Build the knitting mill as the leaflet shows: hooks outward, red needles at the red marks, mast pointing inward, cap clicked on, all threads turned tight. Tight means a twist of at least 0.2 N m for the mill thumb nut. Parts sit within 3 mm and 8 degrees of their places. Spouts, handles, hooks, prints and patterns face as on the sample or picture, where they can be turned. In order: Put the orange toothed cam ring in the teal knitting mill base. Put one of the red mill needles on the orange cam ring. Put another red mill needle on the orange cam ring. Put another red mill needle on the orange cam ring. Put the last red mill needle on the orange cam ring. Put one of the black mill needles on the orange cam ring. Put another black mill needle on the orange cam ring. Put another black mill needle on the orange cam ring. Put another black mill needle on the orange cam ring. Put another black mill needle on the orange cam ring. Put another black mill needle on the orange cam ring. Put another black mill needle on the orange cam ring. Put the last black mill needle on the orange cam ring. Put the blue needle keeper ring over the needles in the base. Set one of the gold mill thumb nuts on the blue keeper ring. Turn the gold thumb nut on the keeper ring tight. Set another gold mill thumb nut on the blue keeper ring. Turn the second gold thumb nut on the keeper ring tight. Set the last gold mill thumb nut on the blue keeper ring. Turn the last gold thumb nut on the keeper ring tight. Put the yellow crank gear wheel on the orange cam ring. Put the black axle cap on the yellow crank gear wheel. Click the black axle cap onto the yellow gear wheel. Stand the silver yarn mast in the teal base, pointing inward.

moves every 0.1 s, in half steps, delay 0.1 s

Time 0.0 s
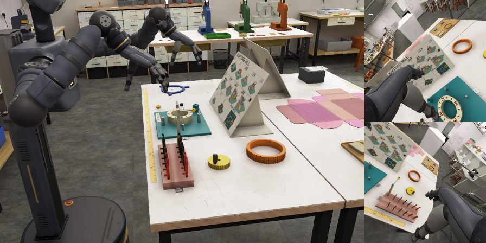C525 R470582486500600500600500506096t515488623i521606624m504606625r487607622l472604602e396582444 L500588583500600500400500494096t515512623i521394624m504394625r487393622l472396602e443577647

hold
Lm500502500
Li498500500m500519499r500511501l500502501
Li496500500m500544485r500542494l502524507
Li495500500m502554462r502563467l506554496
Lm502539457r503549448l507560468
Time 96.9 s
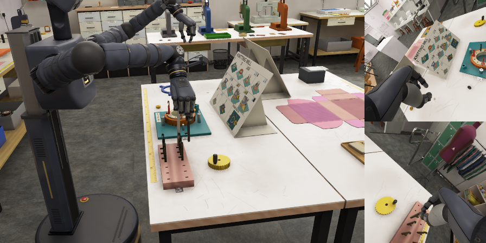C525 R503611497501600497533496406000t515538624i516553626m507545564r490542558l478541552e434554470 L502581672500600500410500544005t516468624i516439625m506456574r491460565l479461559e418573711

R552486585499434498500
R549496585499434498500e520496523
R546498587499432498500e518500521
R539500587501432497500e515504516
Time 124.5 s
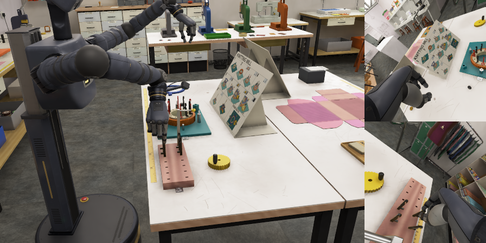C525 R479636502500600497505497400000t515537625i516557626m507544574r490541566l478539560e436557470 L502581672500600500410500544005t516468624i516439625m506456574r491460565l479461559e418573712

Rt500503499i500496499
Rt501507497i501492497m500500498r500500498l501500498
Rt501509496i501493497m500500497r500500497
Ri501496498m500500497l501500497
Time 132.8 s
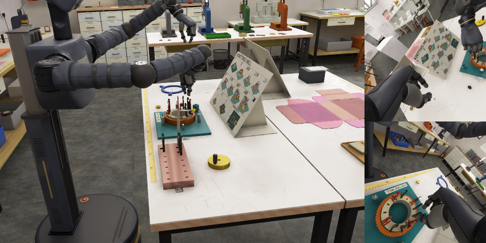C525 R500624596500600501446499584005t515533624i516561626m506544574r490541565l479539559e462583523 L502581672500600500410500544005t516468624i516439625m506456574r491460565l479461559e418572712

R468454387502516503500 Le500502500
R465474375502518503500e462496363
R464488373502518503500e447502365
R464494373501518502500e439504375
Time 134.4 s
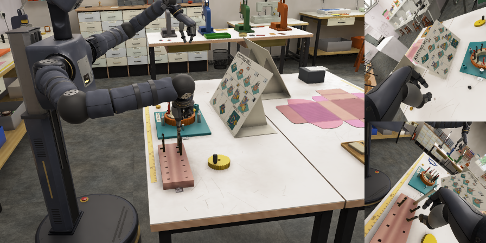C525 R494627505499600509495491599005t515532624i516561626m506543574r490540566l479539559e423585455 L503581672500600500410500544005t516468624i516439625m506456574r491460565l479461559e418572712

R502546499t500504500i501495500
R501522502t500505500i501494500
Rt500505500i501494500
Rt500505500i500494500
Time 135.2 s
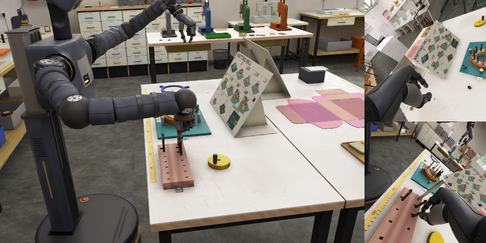C525 R494636504500600509494491599000t515538625i516554626m506543574r490540566l479539559e424589456 L502581672500600500410500544005t516468624i516439625m506456574r491460565l479461559e418572712

hold
Ri501492498m500500497r500500497
Rm500500497r500500497l501501498
Rm500500497l501501498
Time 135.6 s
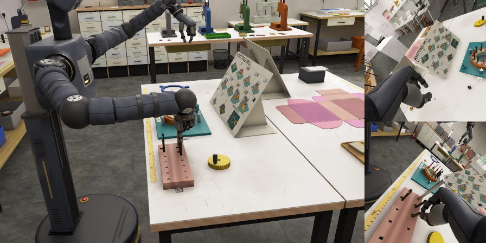C525 R494636504500600509494491599000t515539624i517553626m506543570r490540562l479540556e424589456 L502581672500600500410500544005t516468624i516439625m506456574r491460565l479461559e418572712

Rm500500497r500500497l500501498
R500498500
R500484500m500500497r500501498l500500498
R498466501e502482499
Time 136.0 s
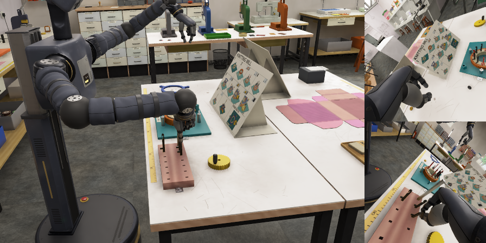C525 R494636504500600509494491599000t515538625i517552626m506543567r490540559l478541554e424589456 L502581672500600500410500544005t516468624i516439625m506456574r491460565l479461559e418572712

R497436499e498472497
R493410500m500501499r500501499l500501499e501466497
R477396505498494501500e496466498
R458400515500484500500e492466495
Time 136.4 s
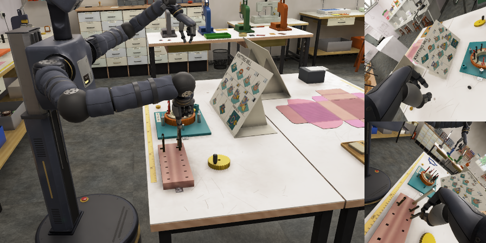C525 R493620504500600509494491599000t515538625i517552626m506544565r490541558l478541552e424584456 L502581672500600500410500544005t516468624i516439625m506456574r491460565l479461559e418573712

R437434535501470502500
R427472561501458502500
R451494591498454501500
R482500613500454500500
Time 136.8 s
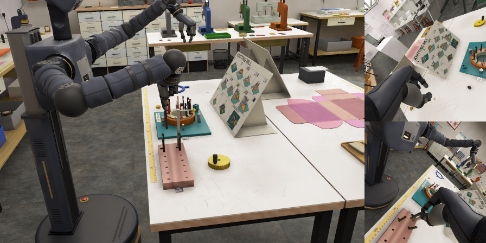C525 R480608514498600508470492595000t515538625i517552626m506544564r490541558l478542552e423579455 L502581672500600500410500544005t516468624i516439625m506456574r491460565l479461559e418573711

R503502624501454502500e589492572
R513502625501458502500
R517500622500460500500
R517500620500460500500
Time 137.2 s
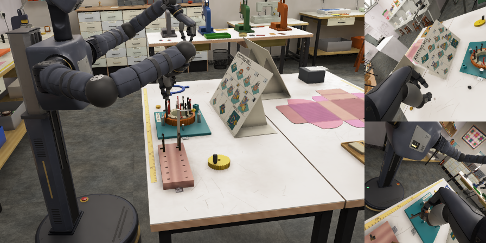C525 R481608541495600507440491580000t515538625i517552626m506544564r490541558l478542552e440579469 L502581672500600500410500544005t516468624i516439625m506456574r491460565l479461559e419573711

R520504620500460500500e575492621
R522508619500460500500e563488628
R521522617500462500500e548498631
R517536608502466499500e535514625
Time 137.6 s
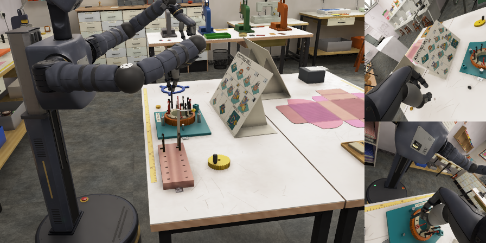C525 R485610567492600505419491558000t515538625i517552626m506544564r490541558l478542552e456577495 L502581672500600500410500544005t516468624i516439625m506456574r491460565l479461559e418572712

R510554572502476499500e519524585
R504564533502488499500e509526540
R501556509
R500536500
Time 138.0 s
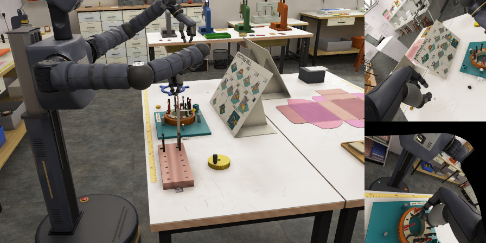C525 R487622580492600504411491545000t515538625i517552626m506544564r490541558l478542552e461581515 L502581672500600500410500544005t516468624i516439625m506456574r491460565l479461559e418573711

R500516500
hold
hold
R499500498
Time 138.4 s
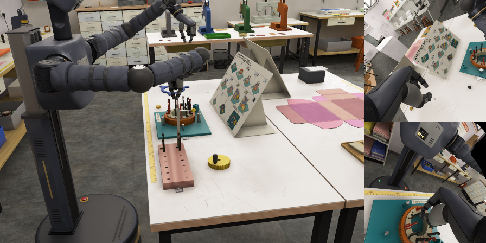C525 R487625580492600504411491545000t515538625i517552626m506544564r490541558l478542552e461584515 L502581672500600500410500544005t516468624i516439625m506456574r491460565l479461559e418572712

hold
hold
hold
R498504501496500500500
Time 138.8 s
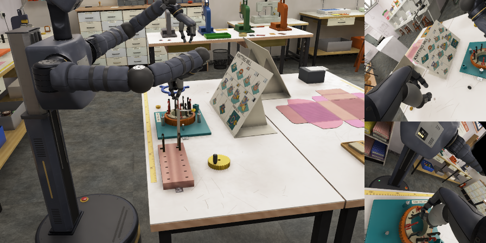C525 R487625580492600504411491546000t515538625i517552626m506544564r490541558l478542552e461584514 L502581672500600500410500544005t516468624i516439625m506456574r491460565l479461559e418572712

R497510499494502502500
R497512499t502509498i501494498r500501499
R500512500
R500508500
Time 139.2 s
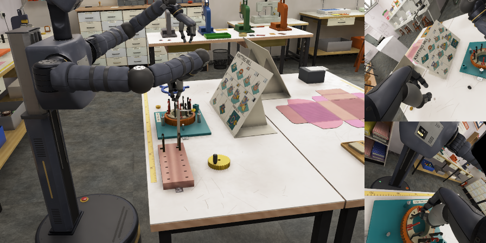C525 R487627580491600502412492547000t515538625i517552626m506544564r490542557l478542552e461585515 L502581672500600500410500544005t516468624i516439625m506456574r491460565l479461559e418572712

hold
hold
hold
R500512500
R500524500
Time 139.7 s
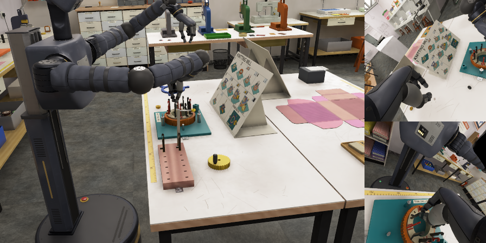C525 R487628580491600502412492547000t515537625i517552626m506544564r490542557l478542552e461585515 L502581672500600500410500544005t516468624i516439625m506456574r491460565l479461559e418572712

R499530498
R499526498
R500516500
hold
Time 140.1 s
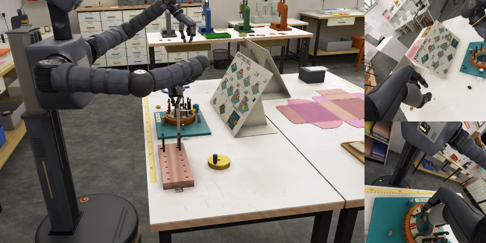C525 R487633580491600502412492546000t515537625i517552626m506544564r490542557l478542552e461588515 L502581672500600500410500544005t516468624i516439625m506456574r491460565l479461559e418572712

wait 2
Rt502507498i501496499
Rt500502499i500499500
Rt500499500i500501500
Rt500498500i500502500
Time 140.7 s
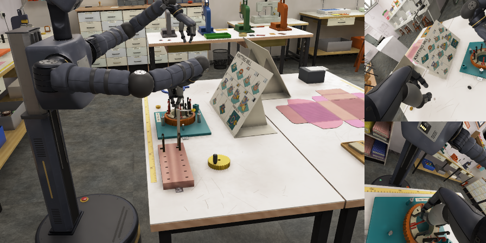C525 R487634580492600502412492547000t515538625i517552626m506544564r490542557l478542552e461589515 L502581672500600500410500544005t516468624i516439625m506456574r491460565l479461559e418572712

Rt500497500i499503501
Rt500496500i499506501
Rt500494499i498515501m500499504r500499504l500500502
Rt500497499i499510500m500499507l501498505
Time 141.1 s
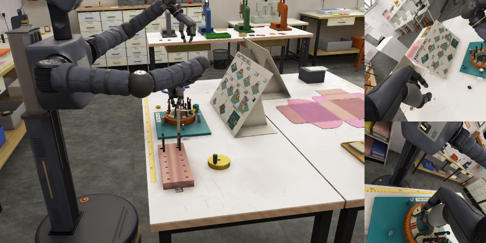C525 R487634580491600502412492547000t515533625i516553626m506544564r490542557l478542552e461589515 L502581672500600500410500544005t516468624i516439625m506456574r491460565l479461559e418572712

Rt500501500i499505499m500498505l500499504
Rt500502500i500500499m500499504r500500502
Rm500500502r500500502l500500502
Rm500500502
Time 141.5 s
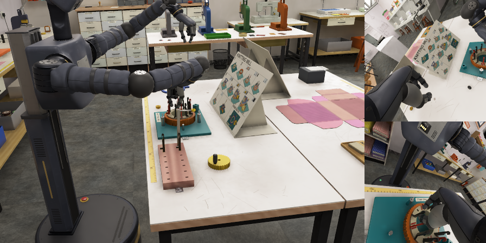C525 R487634580491600502412492547005t515532625i516561626m506542572r490541562l478540556e461589515 L502581672500600500410500544005t516468624i516439625m506456574r491460565l479461559e418572712

R500496500m500501502r500500502
R500484500r500500502l500500501
R497470495500502500500
R486460471500512500500r500500502e495476451
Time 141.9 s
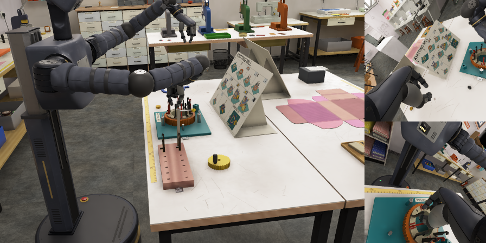C525 R487632580491600502412492547005t515532625i516561626m506543574r490541564l478540558e461588515 L502581672500600500410500544005t516468624i516439625m506456574r491460565l479461559e418572712

R476458440500522500500r500499501l501499501
R462472408500532500500r500499501
R453486390502540499500
R449498383503542501500e421504351
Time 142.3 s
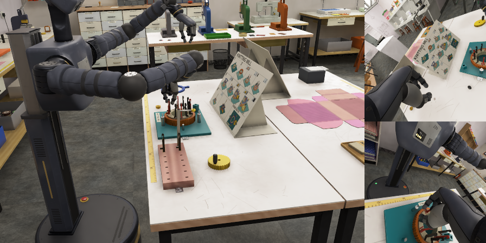C525 R481625566493600503422492562005t515532625i516561626m506544574r490540566l479539559e457585497 L502581672500600500410500544005t516468624i516439625m506456574r491460565l479461559e419573711

R450500385501542502500e408500364 Le497492502
R452502388500544500500e398498378
R456504386500544500500e383504387
R465498382502546499500e376496403
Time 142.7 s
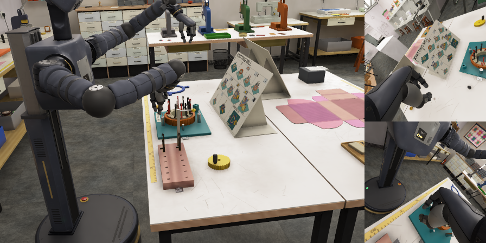C525 R470625541495600506447492584005t515532625i516561626m506544574r490540566l479539559e438585467 L502581672500600500410500544005t516468624i516439625m506456574r491460565l479461559e418573712

R478500381500548500500e379494423
R516502395501550502500e412494452
R552508414500548500500
R562532444500536500500
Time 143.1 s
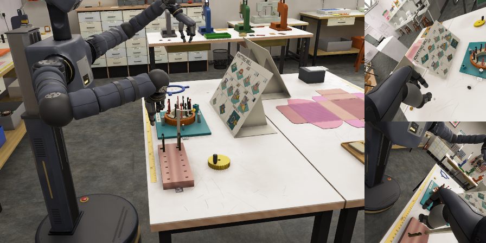C525 R469625517498600509481491598005t515532625i516561626m506544574r490540566l479539559e414584450 L502581672500600500410500544005t516468624i516439625m506456574r491460565l479461559e418573711

R548552472500522500500
R526550488
R508536497499502498500t500505500i500495500
R501518502
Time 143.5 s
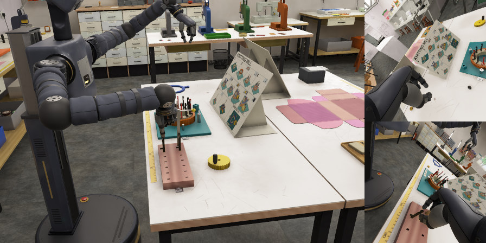C525 R478634511499600509495491599005t515533625i516561626m506544574r490540566l479539559e412587450 L502581672500600500410500544005t516468624i516439625m506456574r491460565l479461559e418573711

R498506501t500505500i501494500
Rt500505500i501494500
Rt500505500i501494500
Rt500502499i500496499
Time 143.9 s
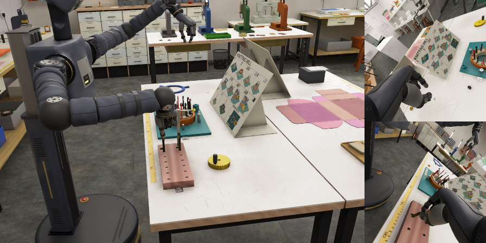C525 R478636511500600509495491599000t515538625i516555626m506544574r490540566l479539559e412588450 L502581672500600500410500544005t516468624i516439625m506456574r491460565l479461559e418573711

Rt501505498i501494498m500500499
Rt501508497i501492497m500500497r500500497l500500497
hold
Rt501509497i501492497m500500497r500500497
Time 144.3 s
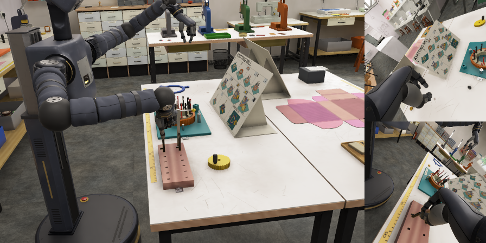C525 R478636511500600509495491599000t515539624i516553626m506544572r490540564l479539558e412588450 L502581672500600500410500544005t516468624i516439625m506456574r491460565l479461559e418573711

Rm500500497r500500497l501501498
Rt501508498m500500497l501501498
Rm500500497r500500497l500501498
R500496500
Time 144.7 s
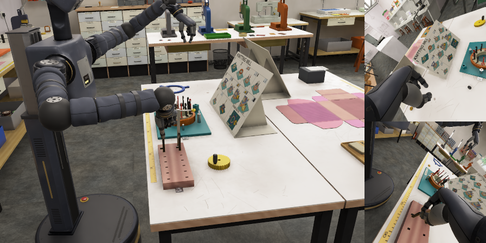C525 R478636511500600509495491599000t515539624i516553626m506544568r490540561l479540555e412588450 L502581672500600500410500544005t516468624i516439625m506456574r491460565l479461559e418573711

R500482500m500500497r500501498l500501498
R495466503
R471448511500496500500
R449438523500490500500m500501499r499501499
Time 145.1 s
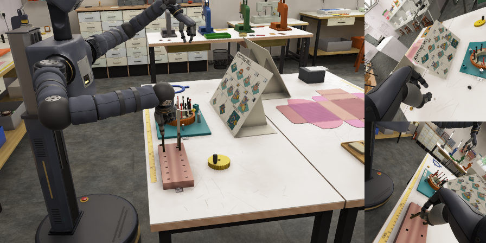C525 R477631512500600509494491599000t515539625i516553626m506544565r491541558l479541553e412587450 L502581672500600500410500544005t516468624i516439625m506456574r491460565l479461559e418573711

R437452554500482500500
R443474586500476500500e526490512
R476484610498474501500e567494531
R509484622501476502500e601498554
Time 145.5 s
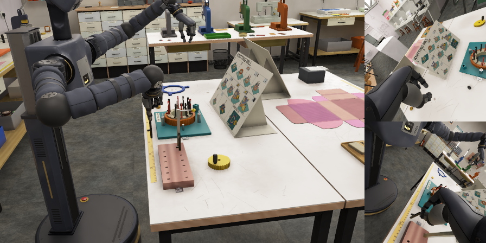C525 R465622525499600508480492598000t515539625i516553626m506545564r490542558l479541553e412584449 L502581672500600500410500544005t516468624i516439625m506456574r491460565l479461559e418572711

R530482625501476502500e616496573
R536482624500476500500e612492585
R538480623500478500500e606490596
R539480624502480499500e594490606
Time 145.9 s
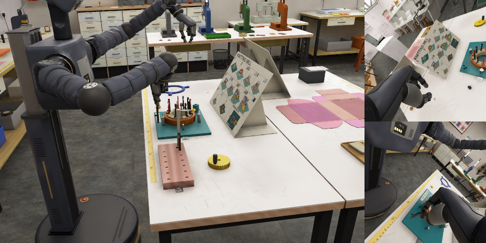C525 R471618553496600507463492592000t515539625i516553626m506545564r490542558l479541553e435583464 L503581672500600500410500544005t516468624i516439625m506456574r491460565l479461559e418573711

R541484623502480499500e582488614
R539492617502480499500
R529520590502484499500
R519542559502488499500
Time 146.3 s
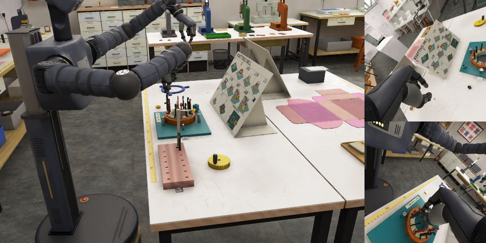C525 R480616579495600507449491586000t515539625i516553626m506545564r490542558l479541553e454581489 L502581672500600500410500544005t516468624i516439625m506456574r491460565l479461559e419573711

R509546525
R503534505
R501520497
hold
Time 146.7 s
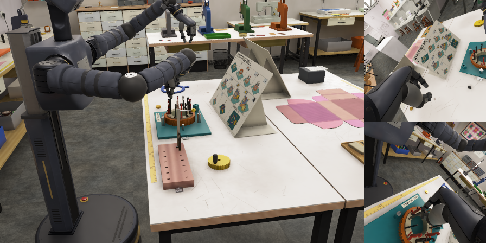C525 R482625584495600507446491584000t515539625i516553626m506545564r490542558l479541553e457586498 L502581672500600500410500544005t516468624i516439625m506456574r491460565l479461559e419573711

R500500500
hold
hold
R500504500499500498500
R498510501
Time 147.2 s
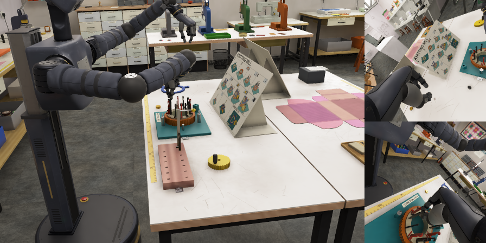C525 R482625584495600507446491584000t515539625i516553626m506545564r490542558l479541553e457586497 L502581672500600500410500544005t516468624i516439625m506456574r491460565l479461559e419573711

R497512499497500499500e500496500
R499510498
R500506500
hold
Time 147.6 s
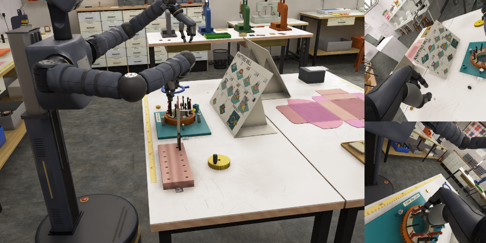C525 R482627584496600506446493584000t515539625i516553626m506545564r490542558l479541553e457586497 L502581672500600500410500544005t516468624i516439625m506456574r491460565l479461559e418572711

hold
hold
R499512498
R499524498
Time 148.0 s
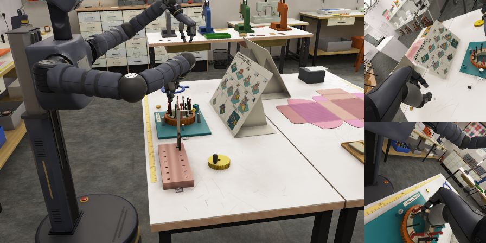C525 R482628584496600506446493584000t515539625i516553626m506545564r490542558l479541553e457586497 L502581672500600500410500544005t516468624i516439625m506456574r491460565l479461559e418573712

R500530500
R500526500
R500516500
hold
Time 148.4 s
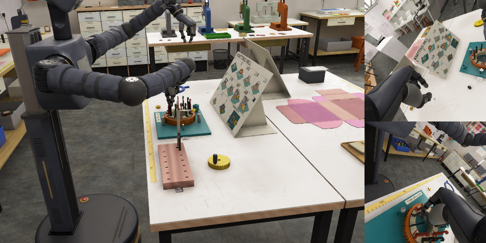C525 R482634584496600506446493584000t515539625i516553626m506545564r490542558l479541553e457589497 L502581672500600500410500544005t516468624i516439625m506456574r491460565l479461559e418573712

hold
Rt501506498i501495499
Rt500502499i500498499
Rt500499500i500500499
Rt500498500i500502499
